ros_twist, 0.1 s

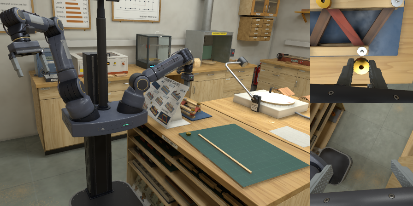R 255 -389 440, 35 20 -91, 50 -86 0, 110. L -116 717 145, 1 0 -100, -99 10 -1, 27. Base. Camera 1359 -485 675, -80 50 -33, 51 86 4

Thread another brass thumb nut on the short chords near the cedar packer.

right_twist: {linear: {x: 0.000, y: 0.000, z: 0.000}, angular: {x: 0.00, y: 0.00, z: 0.00}}
right_gripper: {position: 0.110}
left_twist: {linear: {x: -0.006, y: 0.003, z: -0.051}, angular: {x: 0.00, y: 0.00, z: 0.00}}
left_gripper: {position: 0.017}
cmd_vel: {linear: {x: 0.000, y: 0.000}, angular: {z: 0.00}}
